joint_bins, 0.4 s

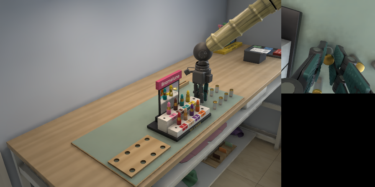R joints 144 35 14 109 -51 -50 30, 695 -349 906, 0 0 -100, 0 -100 0, 16. Torso joints 555. Base. Camera 82 685 1519, 63 -64 -44, -73 -68 -5

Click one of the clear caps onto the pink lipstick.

132 128 129 127 131 124 126 0 128 128 128 128
